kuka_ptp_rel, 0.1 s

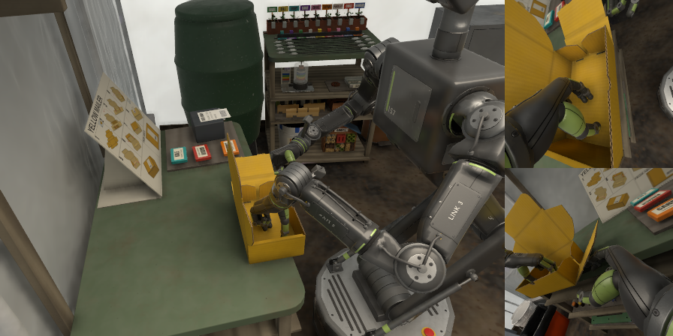R joints -21 39 -12 119 86 -12 21, 384 -138 808, 26 93 -27, 97 -26 5, 50, tips 15 14 124, 23 79 126, 6 79 125, -10 40 66, -21 38 59. L joints 44 27 -47 102 55 -85 -12, 459 79 804, -5 18 -98, -45 87 18, 49, tips 15 -15 124, 24 -79 126, 7 -79 125, -10 -40 66, -21 -39 60. Torso joints 361. Base. Camera 639 728 1504, -15 -79 -59, -98 22 -3

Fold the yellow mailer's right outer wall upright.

R: PTP_REL {A1 0.03, A2 0.03, A3 0.16, A4 0.15, A5 -0.54, A6 -0.30, A7 0.51}
R: SET_index({index_x 0.5, index_y 0.3, index_z -1.0})
L: PTP_REL {A1 0.05, A2 -0.03, A3 0.00, A4 -0.01, A5 0.02, A6 -0.05, A7 0.03}
L: GRIP(55.3)
